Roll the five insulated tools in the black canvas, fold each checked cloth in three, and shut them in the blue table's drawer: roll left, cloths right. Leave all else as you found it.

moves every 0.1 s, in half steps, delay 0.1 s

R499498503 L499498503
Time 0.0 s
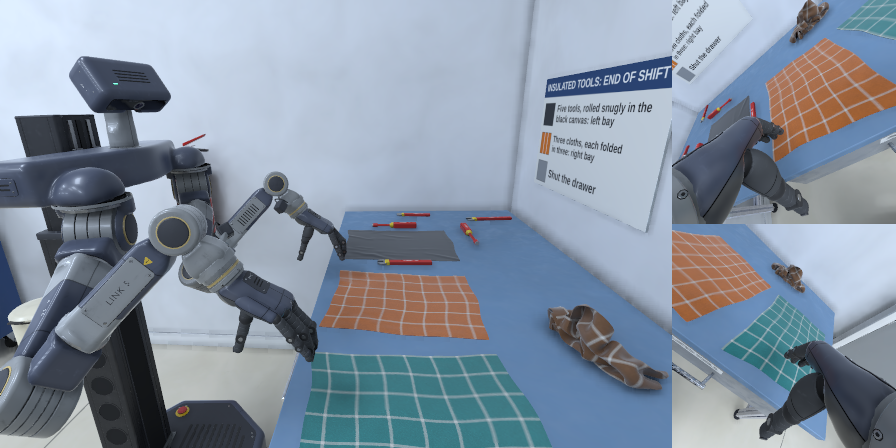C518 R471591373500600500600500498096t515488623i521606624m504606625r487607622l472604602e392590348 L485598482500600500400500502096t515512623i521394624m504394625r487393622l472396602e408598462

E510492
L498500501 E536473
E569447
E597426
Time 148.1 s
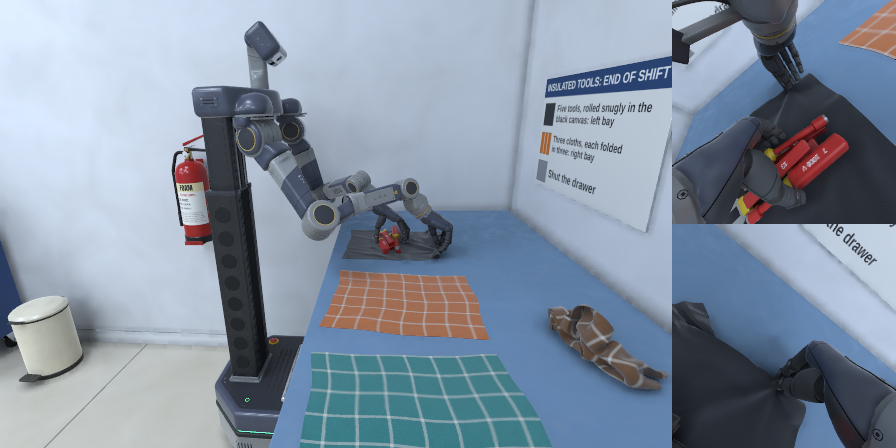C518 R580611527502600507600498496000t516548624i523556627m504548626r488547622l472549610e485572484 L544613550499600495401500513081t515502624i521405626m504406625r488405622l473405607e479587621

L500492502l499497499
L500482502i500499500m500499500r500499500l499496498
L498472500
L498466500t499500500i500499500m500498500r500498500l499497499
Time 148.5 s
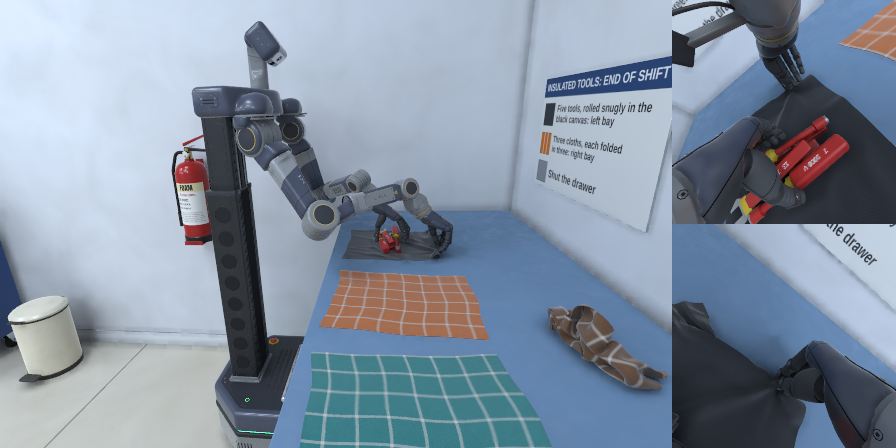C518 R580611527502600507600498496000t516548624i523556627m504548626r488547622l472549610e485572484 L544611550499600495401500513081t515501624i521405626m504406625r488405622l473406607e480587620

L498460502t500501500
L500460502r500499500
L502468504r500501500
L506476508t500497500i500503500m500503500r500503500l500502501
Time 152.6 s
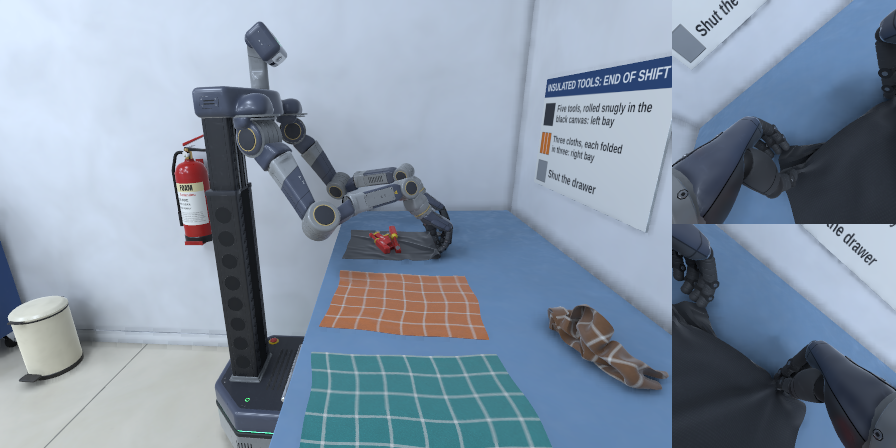C518 R580611527502600507600498496000t516548624i523556627m504548626r488547622l472549610e485573484 L588611574500600493402501517031t515474623i521429625m504428625r488428622l473426609e498577626

L498510500t500499500i500501500m500501500r500503500l500504500
L498508500t499507502r499500500l500501500
L498506500i500497501l500499500
L498504500t500505501r500499500
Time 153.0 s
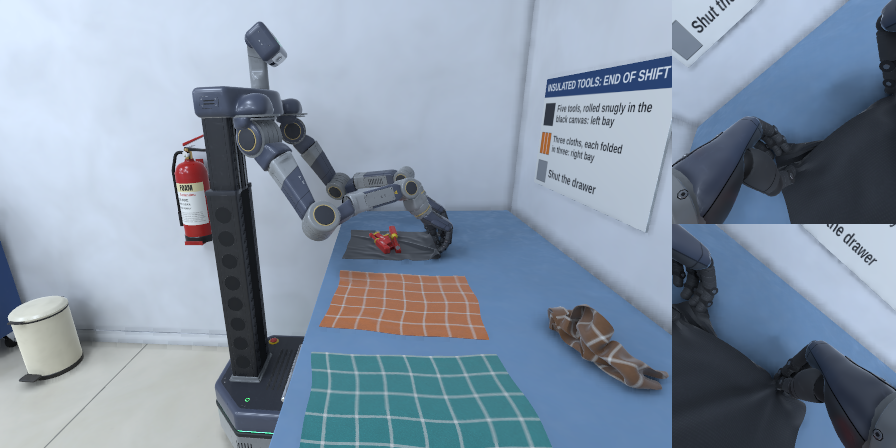C518 R580611527502600507600498496000t516548624i523556627m504548626r488547622l472549610e485573484 L589614574500600493402502517027t515472623i521431625m504429625r488430622l473429609e498577626

hold
hold
hold
L494502502t500496500i500505500m500505500r500505500l500505500
L492502502
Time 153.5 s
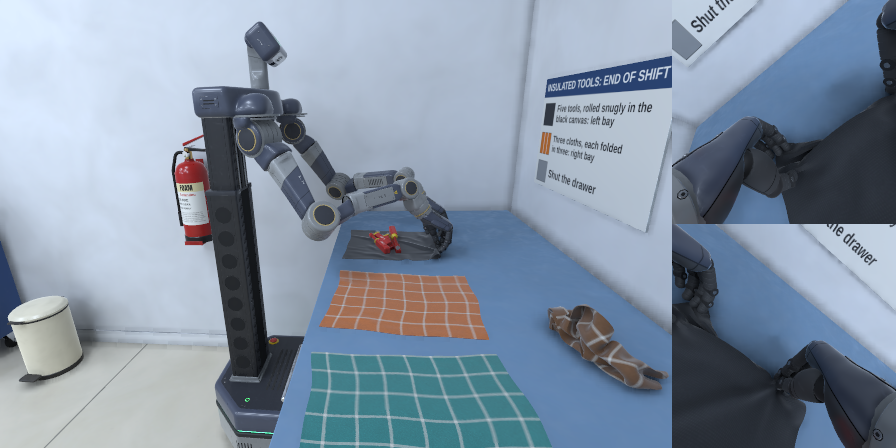C518 R580611527502600507600498496000t516548624i523556627m504548626r488547622l472549610e485572484 L589614574501600493402502517031t515475624i521430625m504430625r488429622l473427609e498577626

L492502502t500496500i500505500m500505500r500505500l500505500
L492502502t500496500i500505500m500505500r500506500l500505500
L492502502i500505500l500505500
L494502502t500497500i500506500m500504500r500506500l500505500
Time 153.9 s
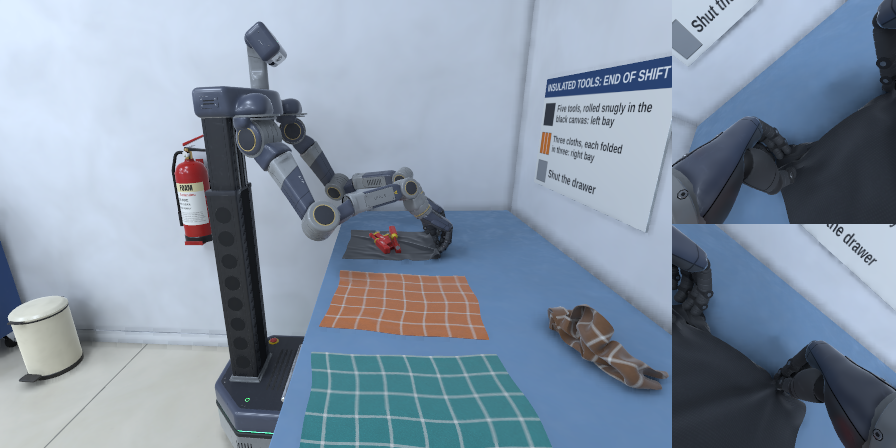C518 R580611527502600507600498496000t516548624i523556627m504548626r488547622l472549610e485572484 L587614574501600493402502518018t515470624i521437626m504437625r488437622l473434609e497578626

L494502502t500497500i500506500m500504500r500506500l500505500
L492502502t500497500i500506499m500504500r500506500l500505500
L492502502t500496500i500506499m500504500r500506500l500505500
L492502502t500497500i500505500m500504500r500506500l500505500
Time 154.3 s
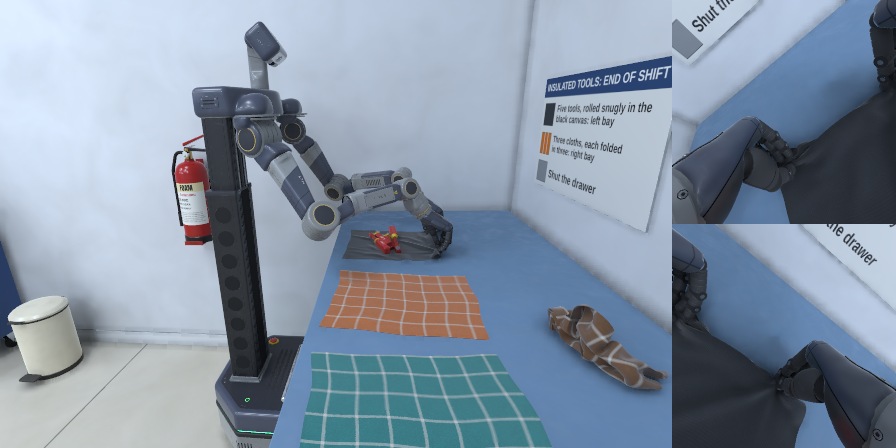C518 R580611527502600507600498496000t516548624i523556627m504548626r488547622l472549610e485572484 L586614575501600493402502517008t515466624i521445625m504442625r488445622l473441609e496578626

L492502502t500497500m500504500r500506500l500505500
L492502502t500496501i500505500m500504501r500506499l500505500
Li500505499m500504501l500505500
Lt500495500i500505498m500504500l500505500
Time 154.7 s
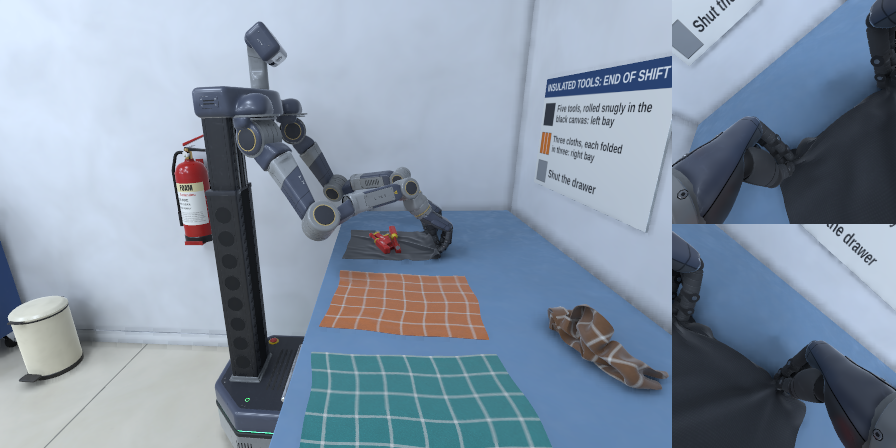C518 R580611527502600507600498496000t516548624i523556627m504548626r488547622l472549610e485572484 L585614575501600493402502518000t515462625i521448626m504447625r487452622l473447609e495579626

Lt500492500m500505500
Li500504499m500505500
Lt502485494i499506498m500503498
Lt503471488i498514494m501509495
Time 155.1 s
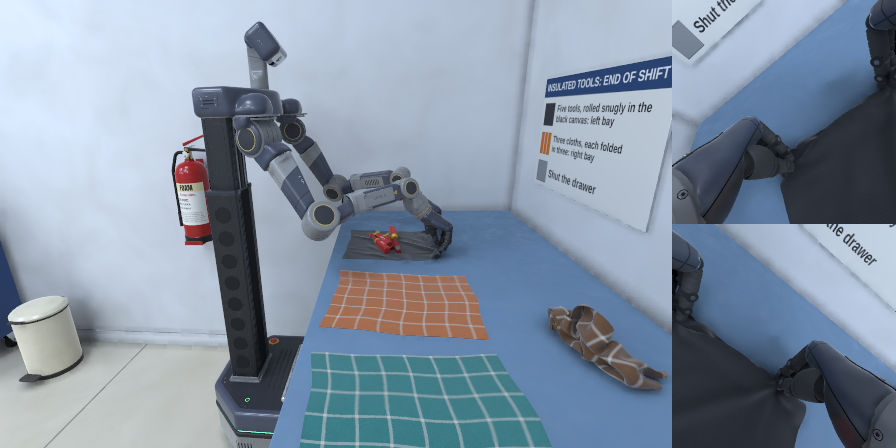C518 R580611527502600507600498496000t516548624i523556627m504548626r488547622l472549610e485572484 L585614575501600493402502518000t515460626i521451625m504451626r487453621l473451609e495579626

Lt504463482i497518491m501511494
hold
Lt505466484
R498496500 L498500500t506476487
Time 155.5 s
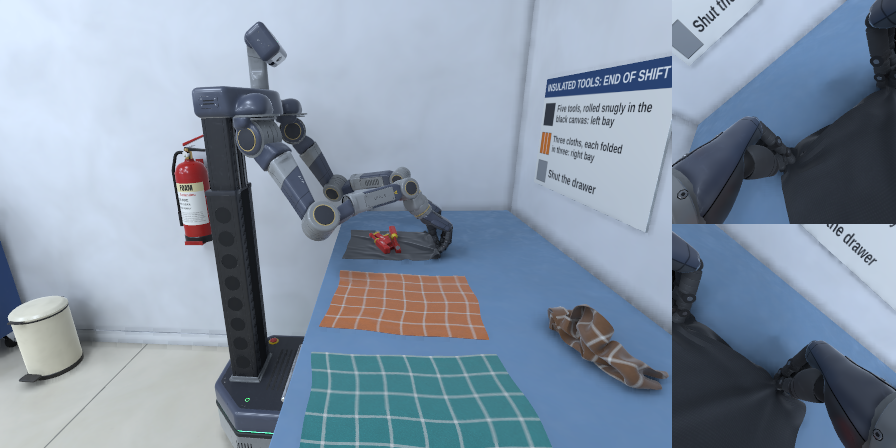C518 R580611527502600507600498496000t516548624i523556627m504548626r488547622l472549610e485572484 L585614575501600493402502518000t513448622i522454624m502454624r487453621l473451609e495579626

R496494500 L496496500
R496490500 L494490500
R494486500 L494484500e504494508
R492482500 L494478500
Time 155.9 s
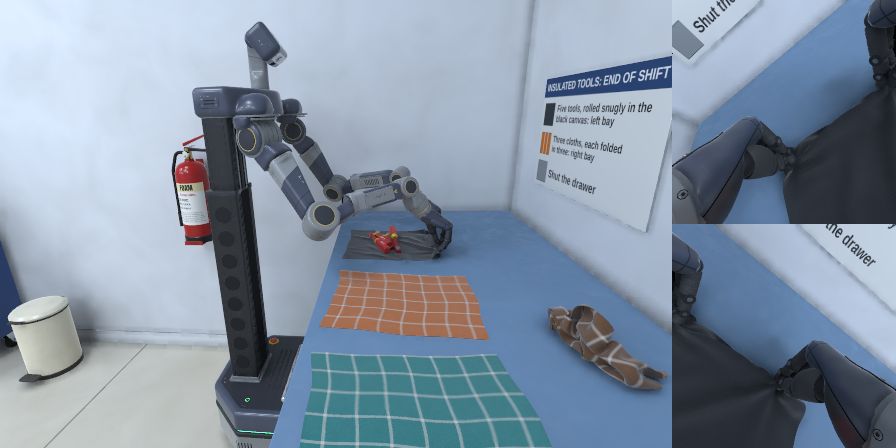C518 R580610527502600507600498496000t516548624i523556627m504548626r488547622l472549610e485572484 L585613575500600493402502517000t513447622i522454624m502454625r487453621l473451609e495579626

R490482500 L492476502
R490482500 L490476500
R488482500 L488478500
R486480500 L488478500498500498500
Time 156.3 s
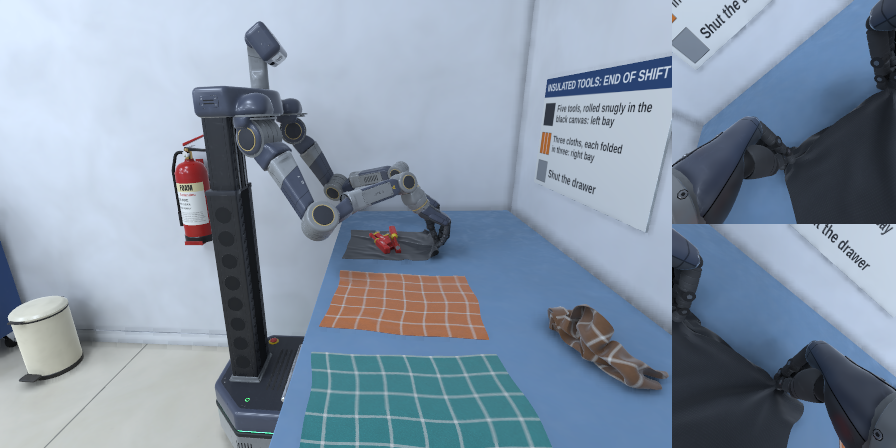C518 R578606527502600507600498496000t516548624i523556627m504548626r488547622l472549610e485572483 L583608575501600493402502517000t513447622i522454624m502454625r487453621l473451609e495578628

R484482500500500498500 L486478502t502510503i499496501m502496501r500496500l500496500
R484482502e496498492 L484478502500500498500
R482482502 L484480502
R482480500500500498500 L482482502500500498500t501503500i500502500m500500499
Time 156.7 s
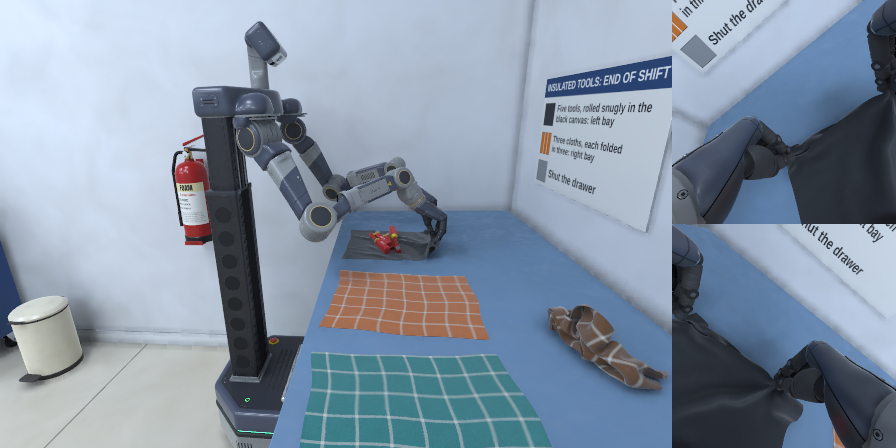C518 R575602527504600507600497496000t516548624i523556627m504548626r488547622l472549610e483573482 L580603575502600492402503517000t514448622i522451625m504451625r487450621l473448609e494579628

R482482502 L480482502t500504500i500501500m500499500
R482484502 L480484502500502498500t499508501i501499501m499499501
R482486502 L484486502t499507501
R486490500500500498500 L488490502t498508501i501497501m499498501
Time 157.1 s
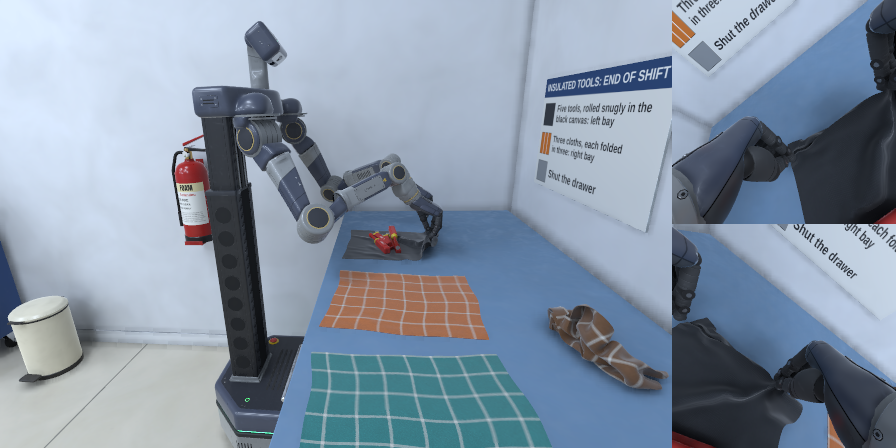C518 R571599528505600507600496496000t516548624i523556627m504548626r488547622l472549610e482573481 L577600576504600492402505518000t514449621i523451625m503452625r487449621l473447609e492580629

R490494500 L490494502t498507501i501497501
Lt498505500
Li502497501
L498498500t497505501i502496501
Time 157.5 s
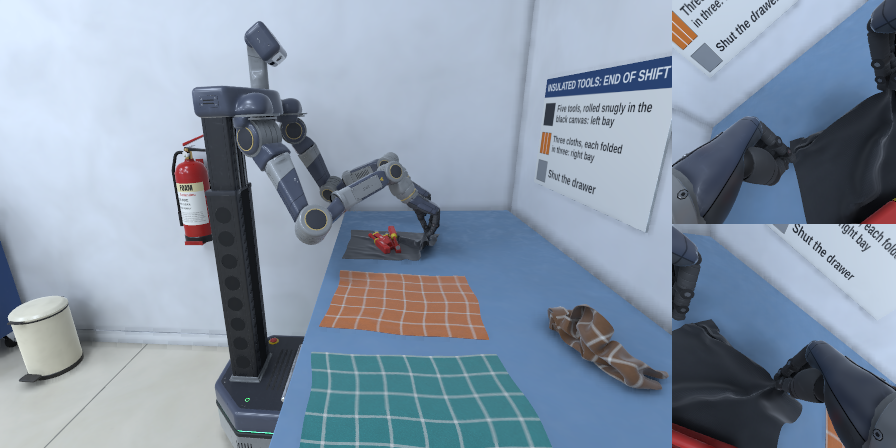C518 R570598528505600507600495496000t516548624i523556627m504548626r488547622l472549610e480574481 L575599576504600492402505518000t514450619i523453625m503453624r487449621l473447609e491581629

L498498500t497505501
Li502495502
hold
L500500498t496505500i503496501m499497502
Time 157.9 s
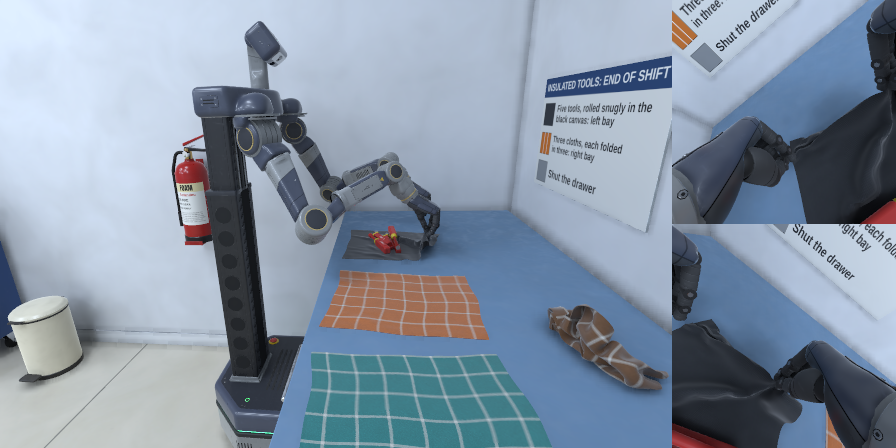C518 R570598528505600507600495496000t516548624i523556627m504548626r488547622l472549610e480574481 L575599576503600492402505518000t514451619i525450625m503452624r487449621l473447609e491581629

L504502494t496507501i501497501m499495502r500499500l500498500
R498498500 L506504492t496512502i501494501m499492502r500495500l499495500
L506504492t496515502i500491502m500491501r500496500l500495500
L506506492t499510502i499494501m500493501r500496500l500494500
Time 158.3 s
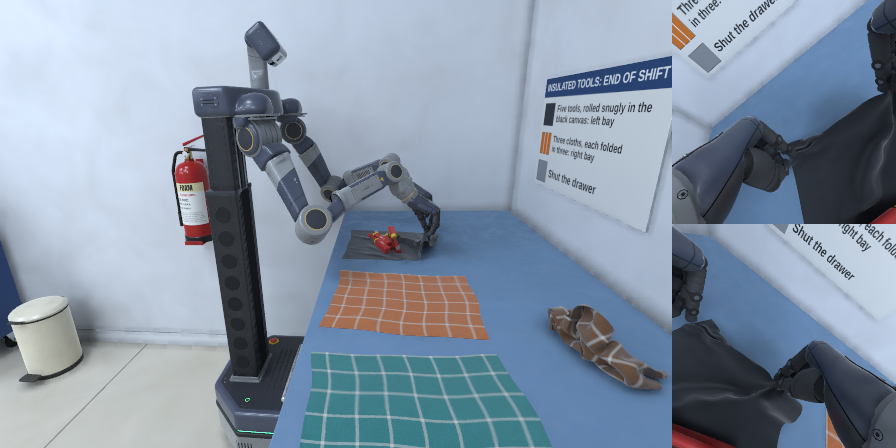C518 R570598528505600507600495496000t516548624i523556627m504548626r488547622l472549610e480574481 L577600574503600492402505518000t511460620i526446627m502446626r487446621l473444609e492580628

L506508492t501508502i499492501m500493500r500493500l500494500
L508508492500500502500t502503502i498496500m501496500l500495500
L508508492t502504501i499492500m501495499r500493500l500494500
L506510492t502501501i499494499m501498500r500497500l500498500
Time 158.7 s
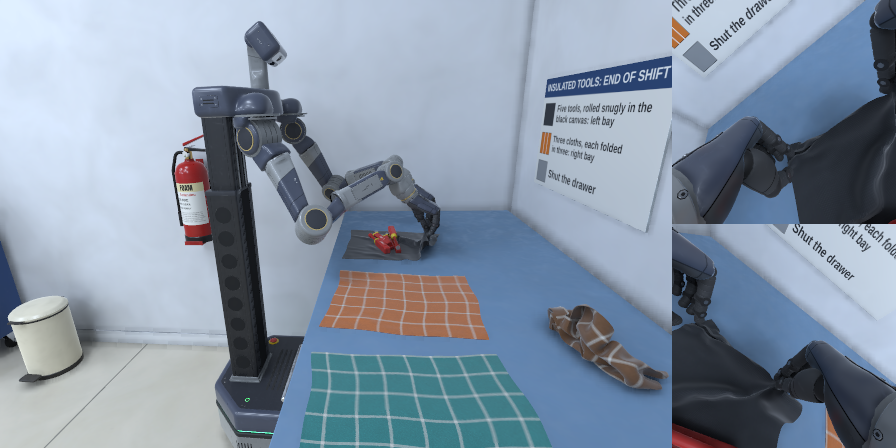C518 R570598528505600507600495496000t516548624i523556627m504548626r488547622l472549610e480574481 L579602573502600492402504518013t512469622i523443627m503439626r487439621l473437609e494580628

L504510492500502500500t502504501i499491500m501496500r500495500l500495500
L504510494t501501501i499494499m501499500r500498500l500498500
L504510496t501504501i499494499m500495500r500495500l500495500
L504510496500500502500t501502501i499498499m500498500r500498500l500498500
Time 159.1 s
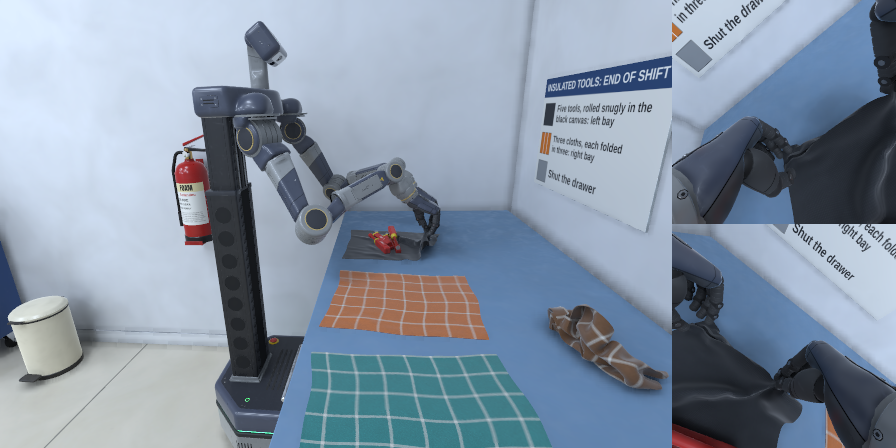C518 R570598528505600507600495496000t516548624i523556627m504548626r488547622l472549610e480574481 L580604571502600493402503519022t514472624i522434627m504435626r487434621l473432609e495579627

L506512496t501505501i500495499m500495500r500495500l500495500
L504512496t501502500i499498499m500498499r500498500l500498500
L502512496t501504500i500495499m500495499r500495500l499495500
L502512498t500502500i500498500m500498500r500498500l499498500
